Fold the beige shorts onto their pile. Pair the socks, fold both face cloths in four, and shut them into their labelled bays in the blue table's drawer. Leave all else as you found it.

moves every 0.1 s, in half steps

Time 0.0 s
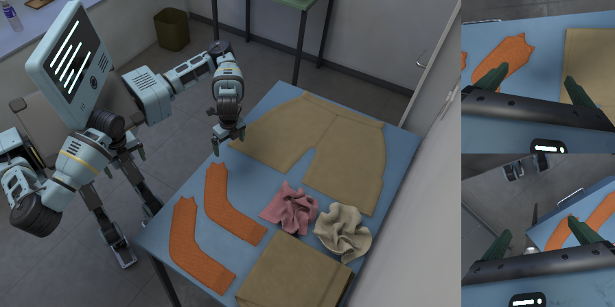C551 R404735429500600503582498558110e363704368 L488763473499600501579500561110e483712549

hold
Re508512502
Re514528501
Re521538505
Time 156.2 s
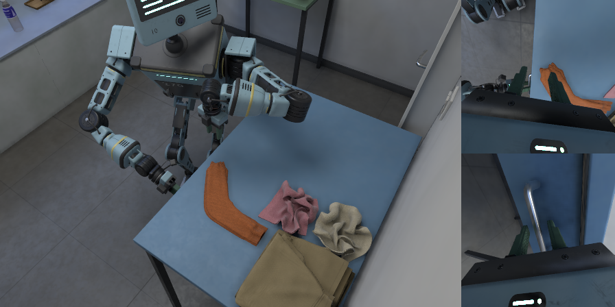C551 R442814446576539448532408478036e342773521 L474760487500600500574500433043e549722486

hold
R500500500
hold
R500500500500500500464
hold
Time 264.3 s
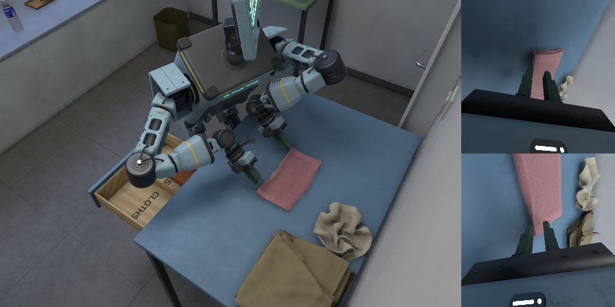C551 R516778441558570459557428460024e416737428 L548779486559570458557428460022e582701513

R499476503503484523505 L500476513510496519504
R504472503503482526500 L509474516511494521500
R506470503502482529503 L515470519511494521500e551480552
R506472503502480529500 L520470521510496522500
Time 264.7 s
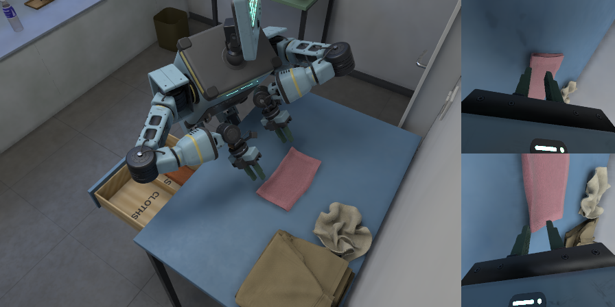C551 R517772441549581467574442467032e420727427 L549773489549581467568441457026e592698522

R509474504502480529503 L524472523510496522504
R510480506501480527500 L526476522511494521500
R511486508503480526504 L525478521511494521500
R511494508502476521500 L527482520508494519500
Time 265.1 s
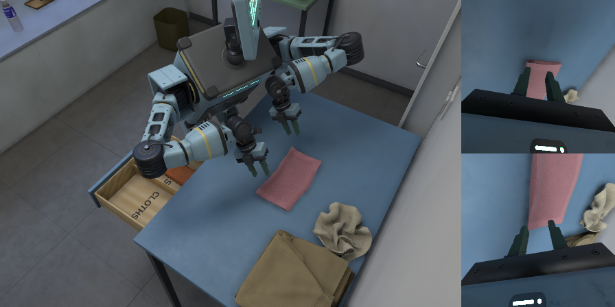C551 R519768443536590475588459479039e428720426 L554768494536590475578457456030e603697536

R515498506500472516503 L528484519505492513500
R519502506499470514500 L532486517506490511500
R521502505500470513503 L534486516506490511504
R524502507500470513500 L538488516506492511500
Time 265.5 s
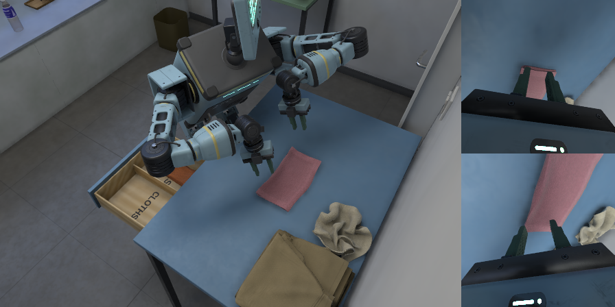C551 R522767444530594482595469499045e434719426 L561764498528594481585466460035e610699547

R527502508499470514504 L540488515506492511500e525508555
R531502506499470514500 L542488514504490512500e522506557
R532504505500470513503 L542488511504490512500
R533504507500470513500 L542490511506490511500
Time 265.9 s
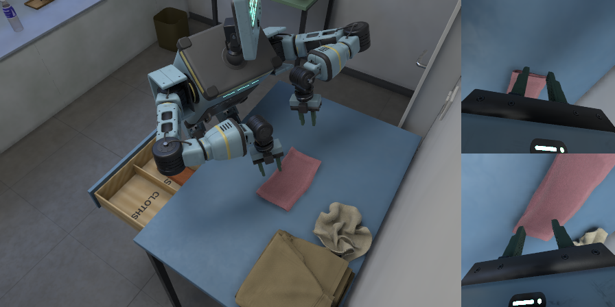C551 R529768446523597488596479521052e444718426 L569762501521597486590475464034e615701559

R533504507500470516504 L544492510506492511504
R533504507499470514500 L544494510507492512500
R533504507500470513503 L543494508505490513500
R531506506500470513500 L541494508504490512500
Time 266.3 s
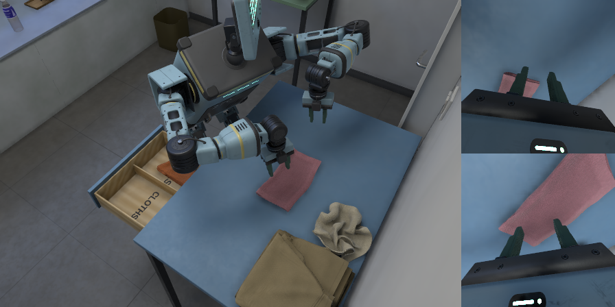C551 R536769447514599493590490542059e455718428 L579760503513599491594485470038e619705569

R529506507500470513500e549494515 L540496506506490511500
R528508510500470513500e544494515 L539500504505490509500e503506523
R527508508501468511504 L537500501505488509503
R525514509502468508500 L536498499504486507500
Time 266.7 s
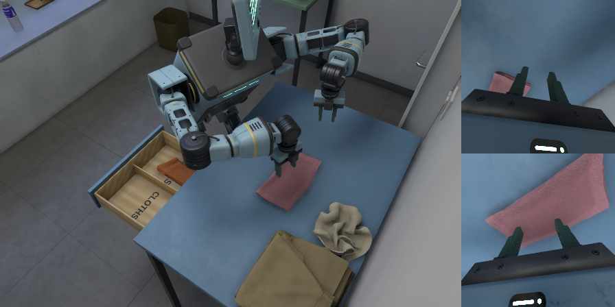C551 R542770449506600496579498562063e465717432 L587760503506600495597493477042e620707574

R524522510502468508500 L535502497504484507500
R523524508503470505500 L534500495504484507500
R520524507503474505500 L531500495503486505500
R515520506502480504500 L524500494502490504500
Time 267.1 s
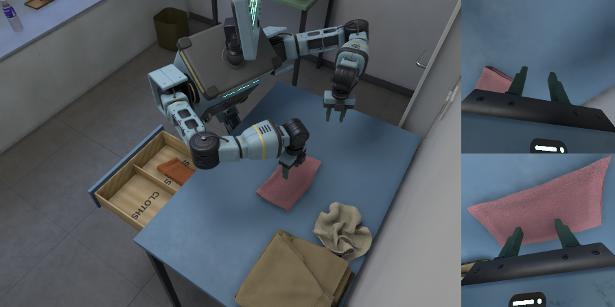C551 R547775451503600499565499576063e471720434 L593760503502600498599498487041e620709575

R512514505502484504503 L516500496502492504500
R506508503 L508500498
hold
R500500500
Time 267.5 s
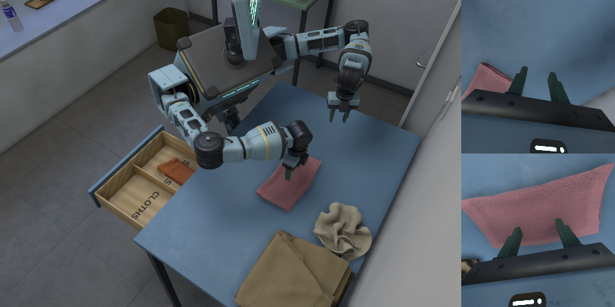C551 R549777452500600500557500582066e474722435 L596760502500600500600500492041e620709575

hold
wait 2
R500504500
R500512500
R498518501
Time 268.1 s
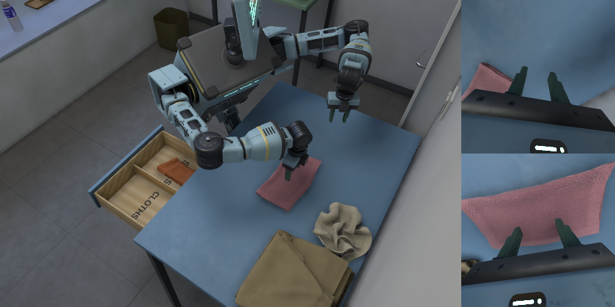C551 R549778452500600500558500582066e474722435 L596760502500600500600500492041e620709575

R498522501500502500500
R497524499500504500500
R497522499
R498518501500502500500
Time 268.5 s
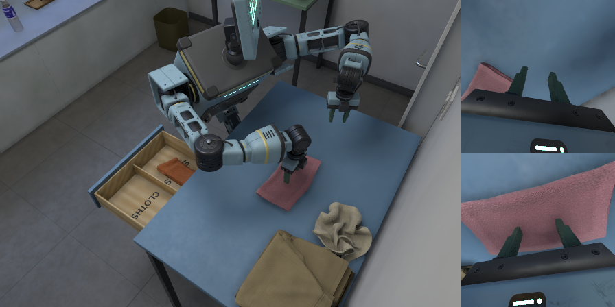C551 R548783452500600500559500581066e473725435 L596760502500600500600500492041e620709575

R498514501
R500508500
hold
R500500500500500500497
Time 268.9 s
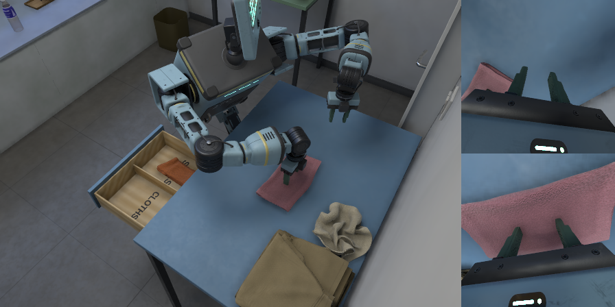C551 R548785452500600500560500580066e473726435 L596760502500600500600500492041e620709575

R500500500500500500496
hold
R500500500500500500503
hold
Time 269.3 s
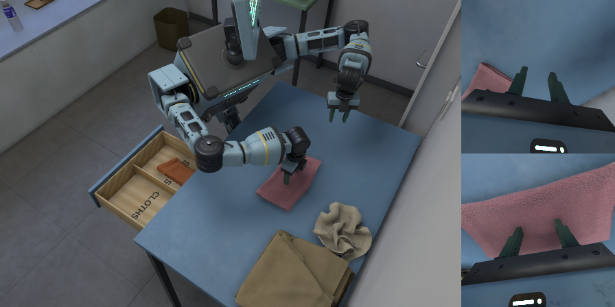C551 R548785452500600500560500580063e473726435 L596760502500600500600500492041e620709575

hold
hold
R500502500
R500506500
R500508500
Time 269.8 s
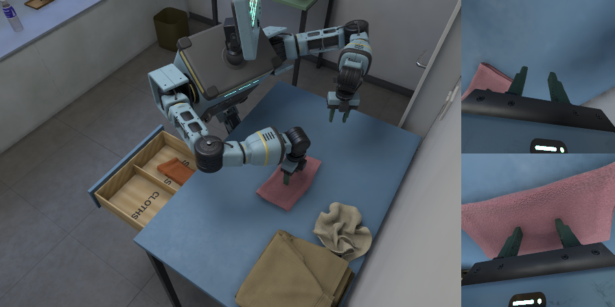C551 R548786452500600500560500580065e473726435 L596760502500600500600500492041e620709575

R500508500
R500508500
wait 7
R500508500
R500506500500500500493
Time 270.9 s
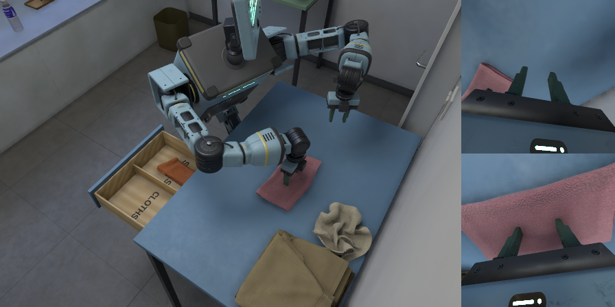C551 R548786452500600500560500580065e473727435 L596760502500600499600500492041e620709575

hold
R500508500500500500493
hold
R500506500501500502492
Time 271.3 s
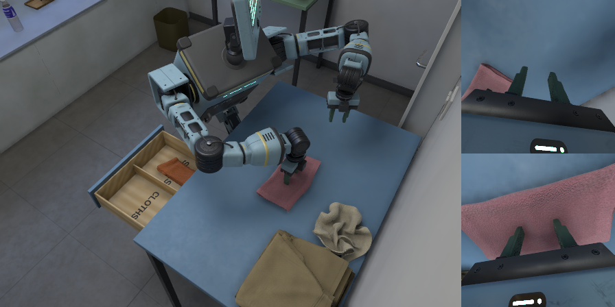C551 R548786452501600500560500580052e473727435 L596760502500600499600500492041e620709575

hold
hold
hold
R500508500500500500493
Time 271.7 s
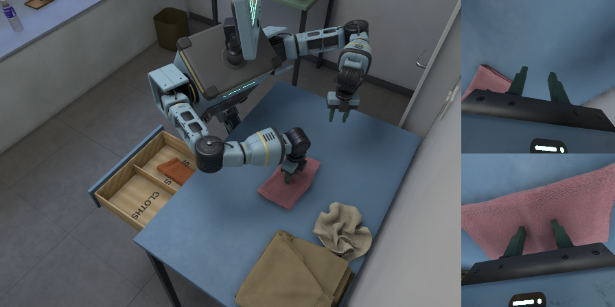C551 R548786452500600500560500580045e474727435 L596760502500600499600500492041e620709575

hold
R498506501
hold
R500508500500500500492
hold
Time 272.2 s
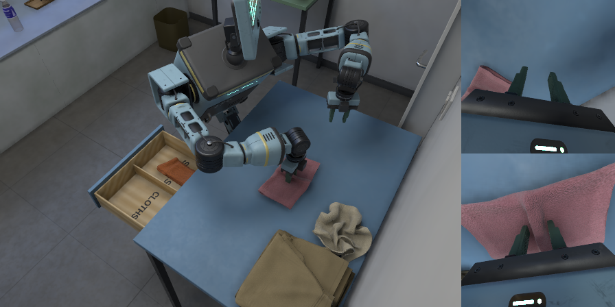C551 R548786452500600500560500580036e473727435 L596760502500600499600500492041e620709575

R498506501
hold
R500508500501500502492
hold
R497506499500500500500
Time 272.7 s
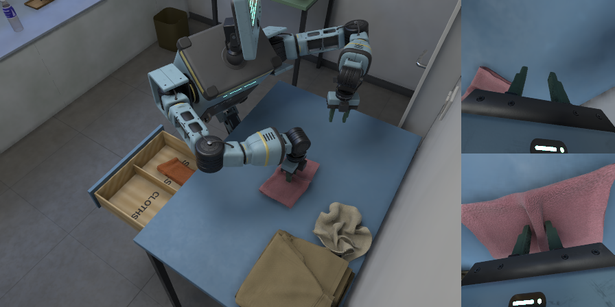C551 R548786452500600500560500580029e474727435 L596760502500600499600500492041e620709575

hold
R500508500500500500492
hold
hold
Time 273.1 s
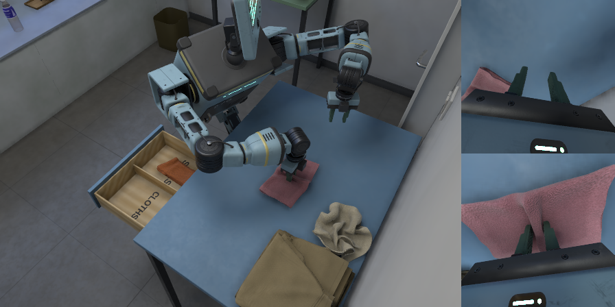C551 R548786452501600499560500580022e473727435 L596760502500600499600500492041e620709575

hold
R498506501501500502492
hold
hold
R500508500
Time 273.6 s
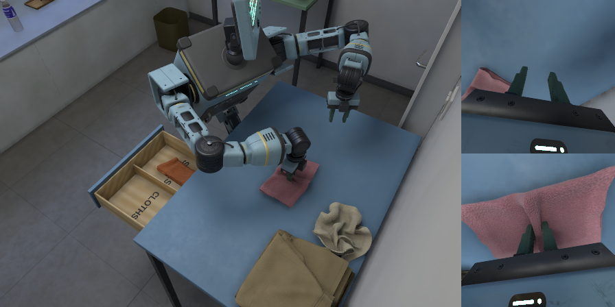C551 R548786452500600500560500580017e474727435 L596760502500600500600500492041e620709575

R500508500500500500492
hold
hold
hold
R497506499500500500493
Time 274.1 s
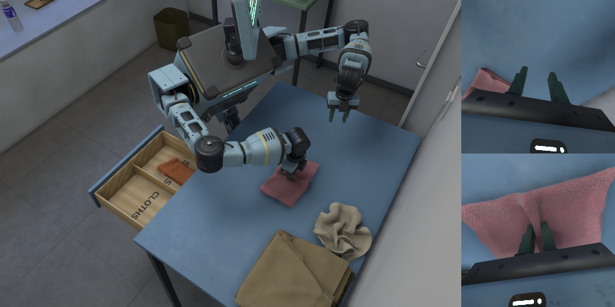C551 R548786452500600499560500580014e474727435 L596760502500600499600500492041e620709575

hold
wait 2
R500508500
R500508500501500502500
hold
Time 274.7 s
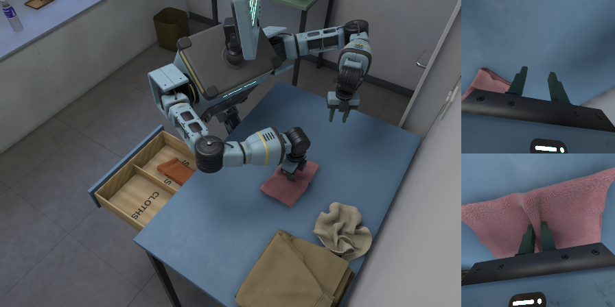C551 R548786452500600499560500580014e474727435 L596760502500600499600500492041e620709575

hold
R500494500
R497486499
R497476499
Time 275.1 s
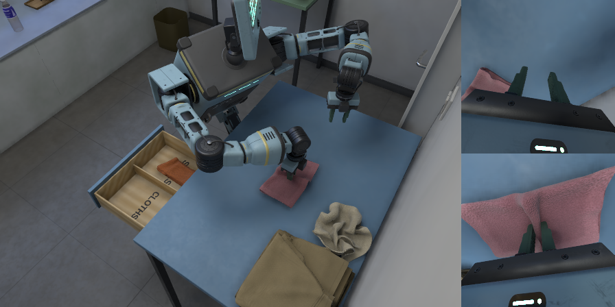C551 R548785452500600500560500580013e473726435 L596760502500600500600500492041e620709575

R500466500
R500458500
R500456500
R499454498500502500500
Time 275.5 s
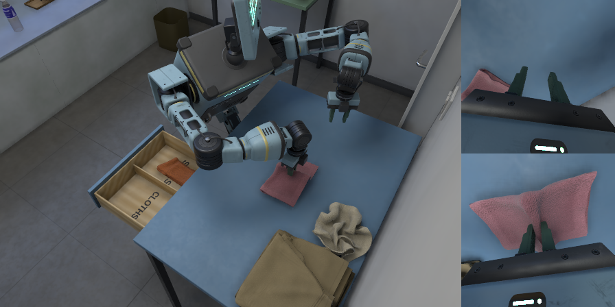C551 R548777452500600500560500580013e473722435 L596760502500600500600500492041e620709575

R497456499
R497458499501508502500
R495460498501516502500
R488460495500520500500
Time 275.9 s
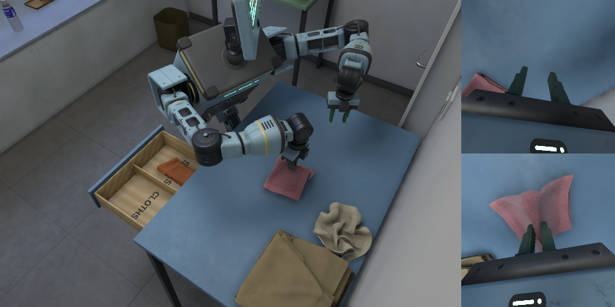C551 R547767452499600500565500576013e473717435 L596760502500600500600500492041e620709575

R482462492500520500500
R476464490500520500500
R474464489500522500500
R468464488500522500500
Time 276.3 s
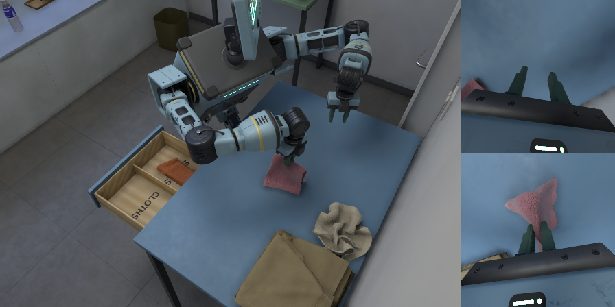C551 R543759450500600500576500565013e468713434 L596760502500600500600500492041e620709575

R465466485500520500500
R466470484500518500500
R467474486500516500500
R474480489500514500500e472484495
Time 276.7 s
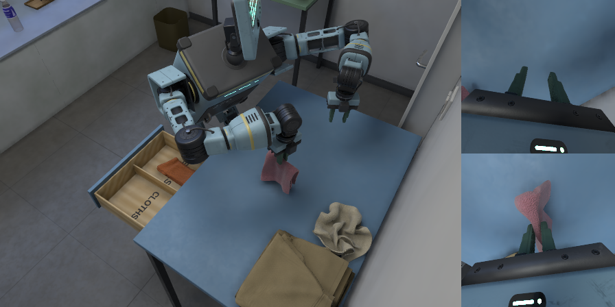C551 R535753447500600500584500554013e461710432 L596760502500600500600500492041e620709575

R480486493501510502500
R488492495501506502500
hold
hold
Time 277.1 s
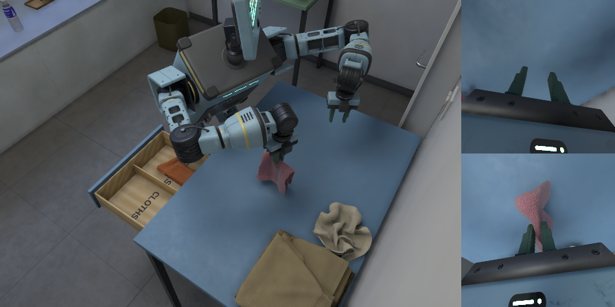C551 R532751446500600500587500550013e458708431 L596760502500600500600500492041e620709575

hold
hold
hold
hold
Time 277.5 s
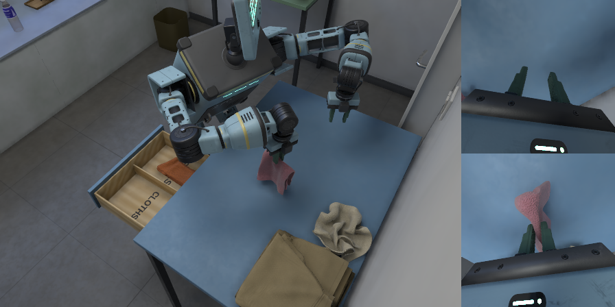C551 R532751446500600500587500550013e458708431 L596760502500600500600500492041e620709575

hold
hold
hold
hold
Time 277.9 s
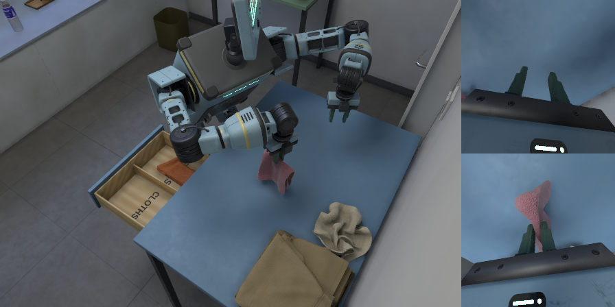C551 R532751446500600500587500550013e458708431 L596760502500600500600500492041e620709575

hold
hold
hold
hold
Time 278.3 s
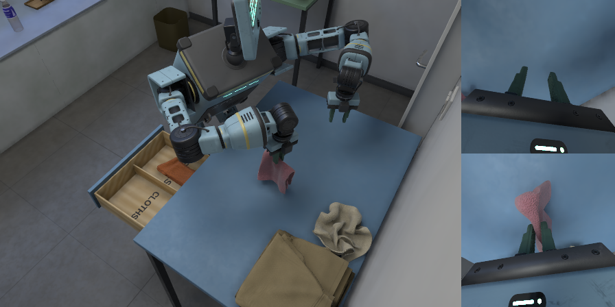C551 R532751446500600500587500550013e458708431 L596760502500600500600500492041e620709575

hold
hold
hold
hold
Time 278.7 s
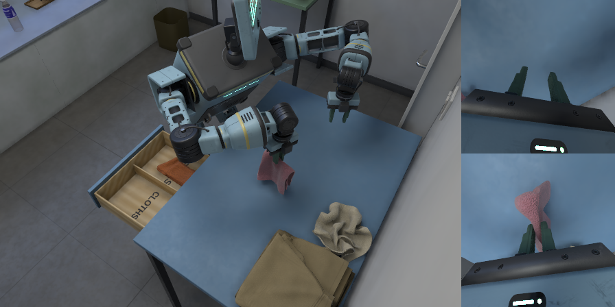C551 R532751446500600500587500550013e458708431 L596760502500600500600500492041e620709575

hold
hold
hold
R487500493499504498500
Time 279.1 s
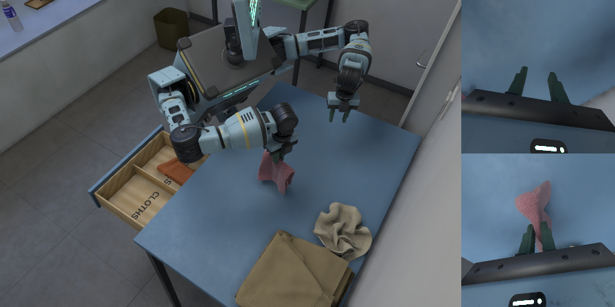C551 R532751446500600500587500550013e458708431 L596760502500600500600500492041e620709575

R474500485498508496500
R458500477497512495500
R449500473497516495500
R440502469495518496500
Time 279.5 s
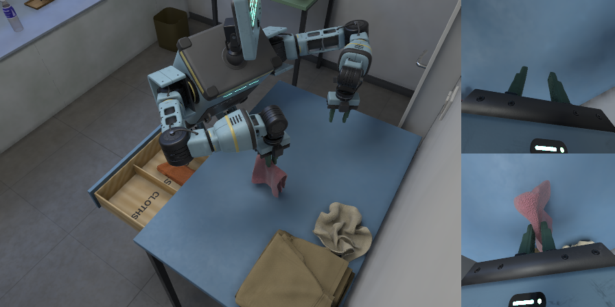C551 R524751441503600498590498543013e448709429 L596760502500600499600500492041e620709575

R433502468494520494500
R429502470494520494500e417502495
R430500472496520493500e418504499
R432500475496520493500e422506503
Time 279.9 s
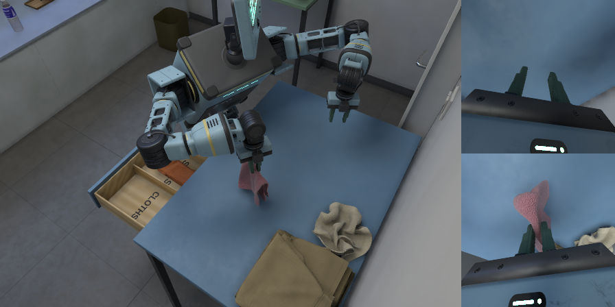C551 R510751435508600494596495529013e431710427 L596760502500600499600500492041e620709575

R430502476494520494500e420508507
R431502478494520494500
R430502481494520494500
R431502483494520494500
